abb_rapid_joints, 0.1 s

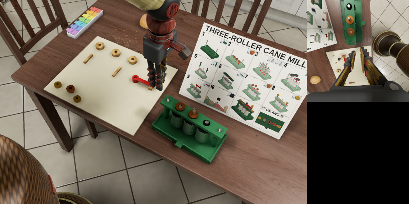R joints -9 19 24 91 0 46 -109, 614 95 254, 0 -1 -100, -88 -48 0, 17. Torso joints 258. Camera 356 -373 898, 26 51 -82, 90 -44 1
MoveAbsJ [-9.3,19.1,23.6,90.5,-0.4,46.3,-108.7], vmax, fine, tool0;
g_MoveTo 17.2;
Set_torso [257.9];

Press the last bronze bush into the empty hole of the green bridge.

MoveAbsJ [-14.2,16.4,25.6,94.7,0.0,43.2,-104.2], vmax, fine, tool0;
g_MoveTo 50.2;
